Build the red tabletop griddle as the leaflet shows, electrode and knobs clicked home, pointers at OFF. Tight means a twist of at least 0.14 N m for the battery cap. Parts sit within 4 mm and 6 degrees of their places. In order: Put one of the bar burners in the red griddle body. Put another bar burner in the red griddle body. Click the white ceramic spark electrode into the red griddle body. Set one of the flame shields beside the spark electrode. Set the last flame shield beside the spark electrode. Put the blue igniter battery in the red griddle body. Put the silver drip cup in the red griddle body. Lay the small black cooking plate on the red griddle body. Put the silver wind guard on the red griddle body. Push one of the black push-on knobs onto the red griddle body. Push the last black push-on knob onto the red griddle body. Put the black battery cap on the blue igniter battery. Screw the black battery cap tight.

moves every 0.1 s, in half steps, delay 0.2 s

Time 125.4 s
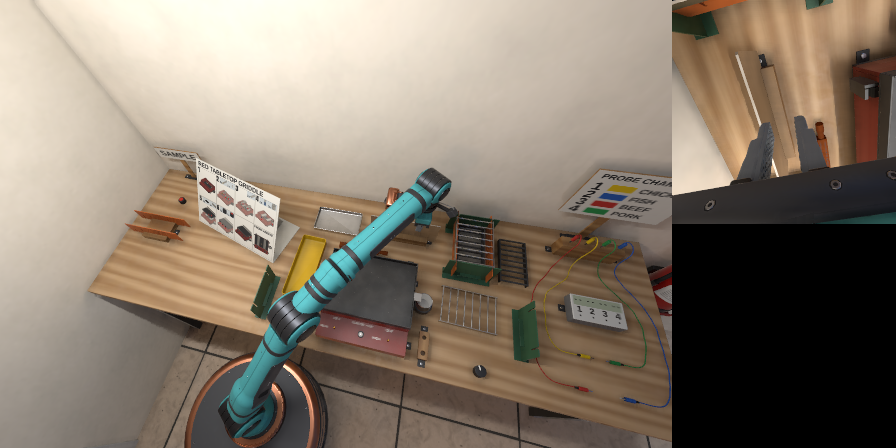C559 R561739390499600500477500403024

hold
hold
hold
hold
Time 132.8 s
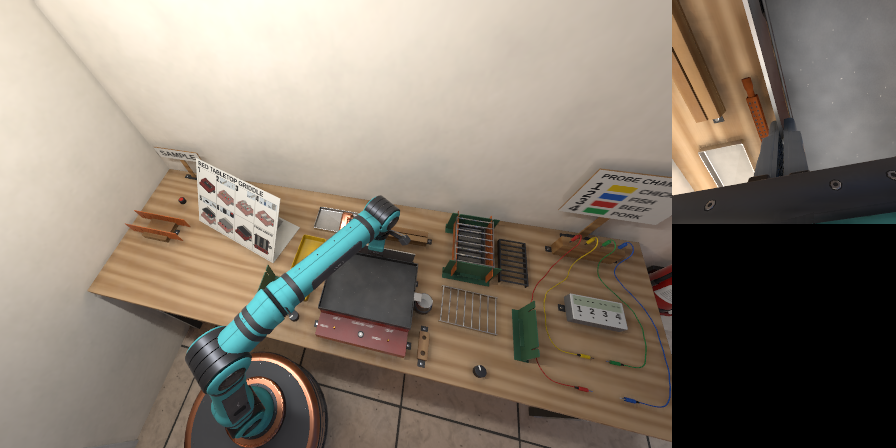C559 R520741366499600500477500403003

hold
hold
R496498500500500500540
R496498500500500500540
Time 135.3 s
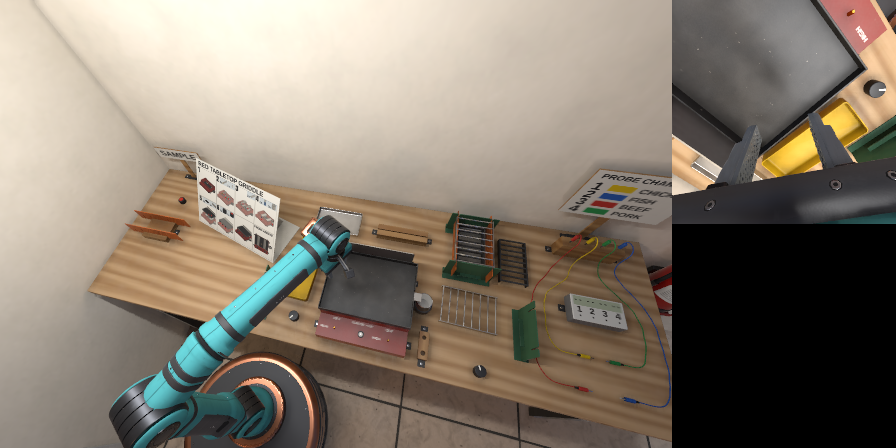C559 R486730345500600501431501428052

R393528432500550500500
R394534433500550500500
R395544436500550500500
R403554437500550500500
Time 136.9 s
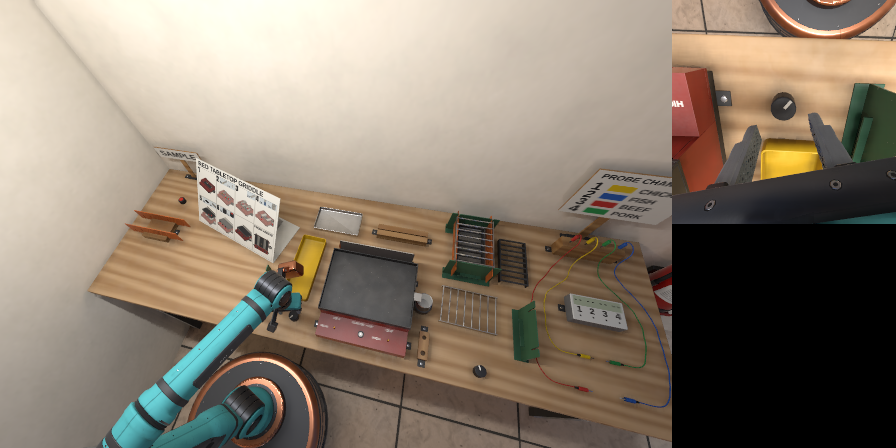C559 R444759319500600500400500497052

hold
hold
R501498498
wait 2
R501514498
R501534498
R500558500
R500572500
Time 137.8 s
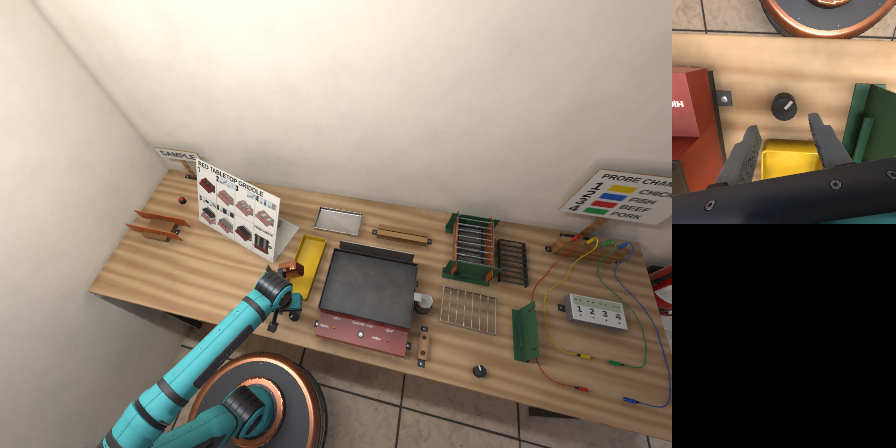C559 R444760319500600500400500497052

R498572499
R498562499
R499548497
R499534497
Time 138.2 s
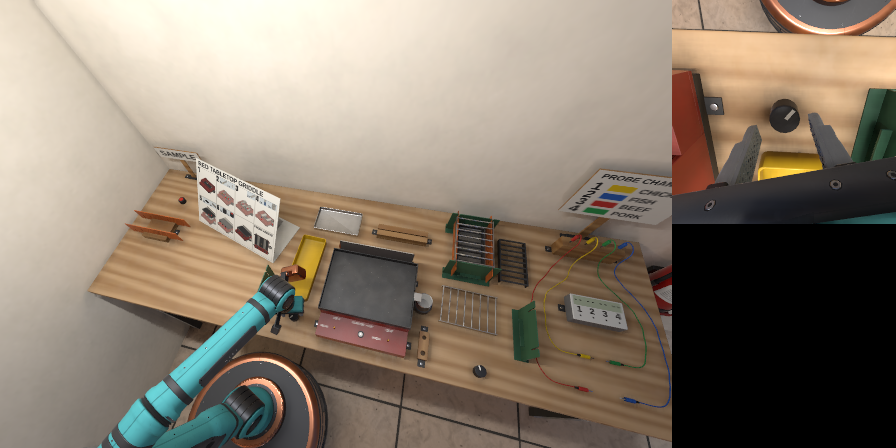C559 R444770319500600500400500497052

R499522497
hold
hold
hold
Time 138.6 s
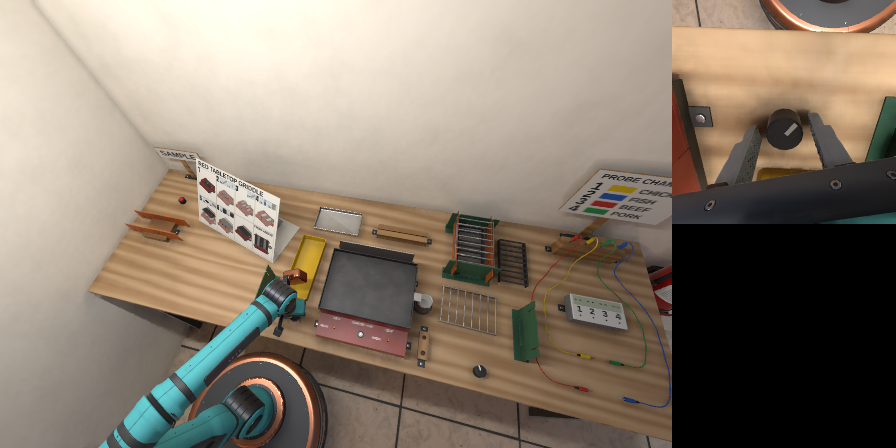C559 R444776319500600500400500497052

hold
R500498500500500500460
R500498500500500500460
R500498500500500500460
R499498497500500500490
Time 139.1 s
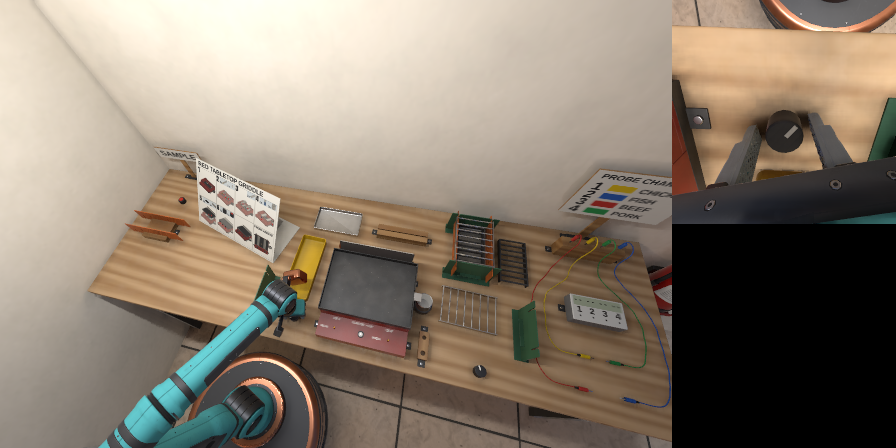C559 R444777319500600500400500497044

R499498497500500500490
R499498497500500500490
R498494499
R498478499
R499458497500502500500
R501438498500510500500
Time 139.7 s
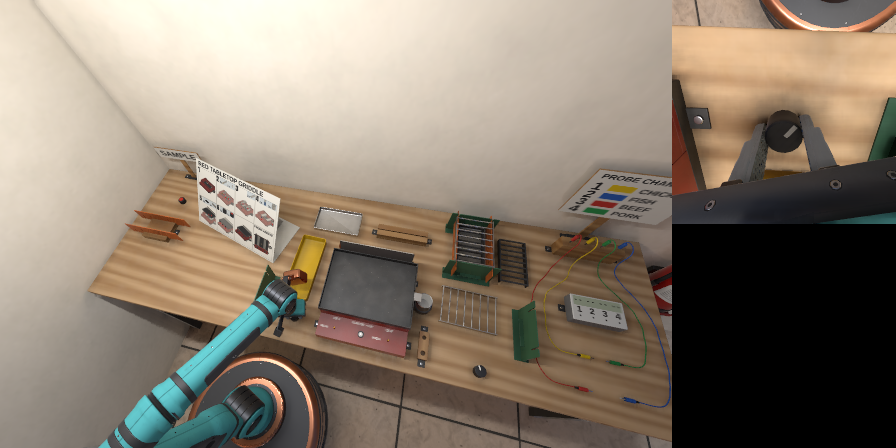C559 R444777319500600500400500497035

R502426496500522500500
R504428497500534500500
R504436497500544500500
R506446496500548500500
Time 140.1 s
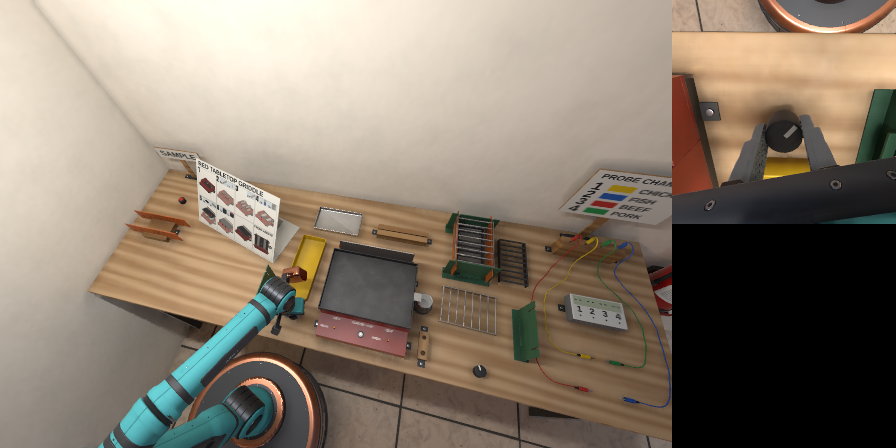C559 R444771319500600500400500499035

R506452496500552500500
R509454495500552500500
R510456493500552500500
R512456493500552500500
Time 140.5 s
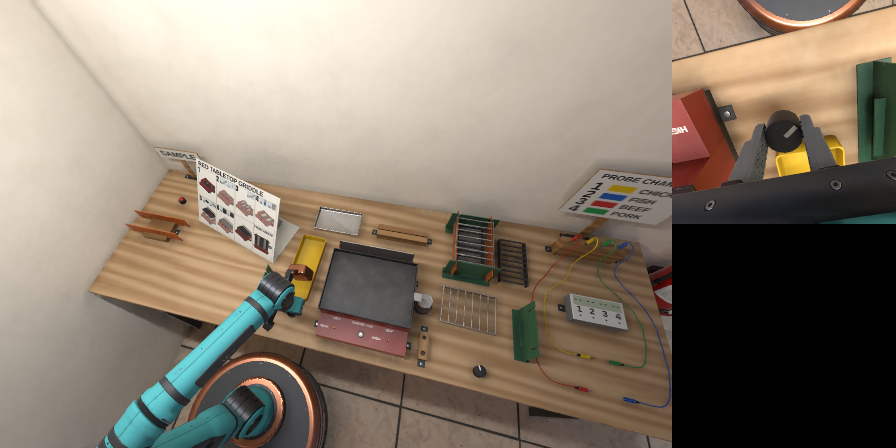C559 R445761319500600500403500525035

R514458493500552500500
R517458492500552500500
R519460491500552500500
R522460490500552500500
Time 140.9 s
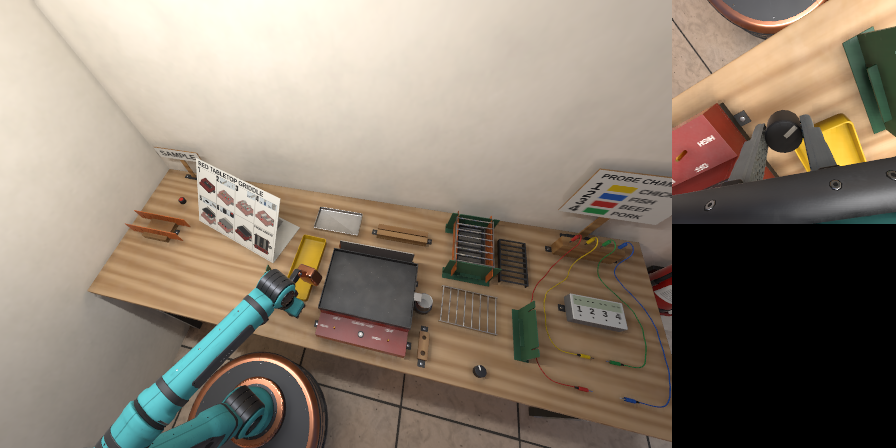C559 R447754318500600500414499551035

R523462489500552500500
R526466488498552499500
R528468487498552499500
R533472487498552499500
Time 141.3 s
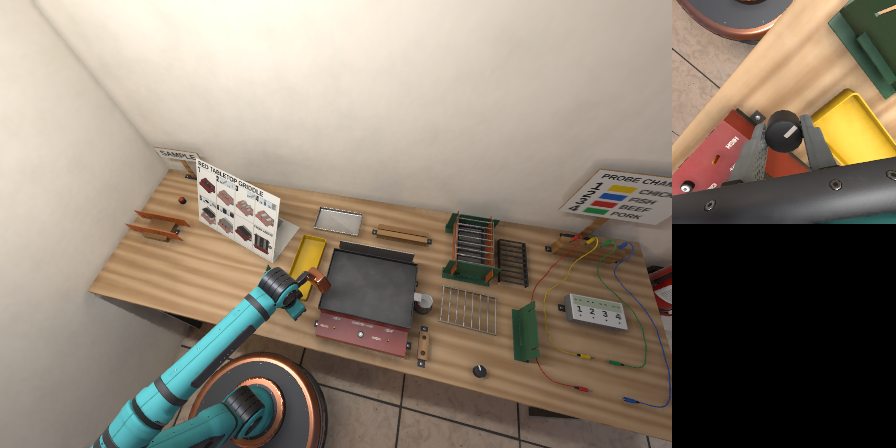C559 R450748317499600501432499573035

R533474487500552500500
R535476486500552500500
R535478486500552500500
R538480485500552500500
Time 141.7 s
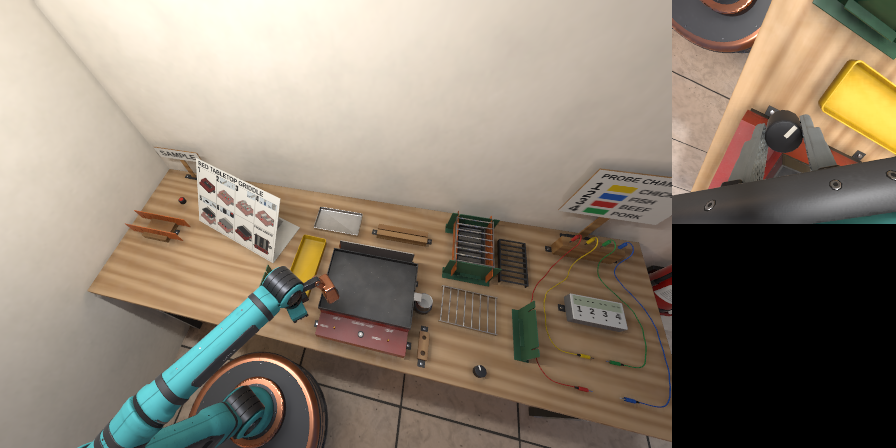C559 R455744315500600500455500589035

R538484485500552500500
R539486483500552500500
R539490483498554499500
R541490484498554499500
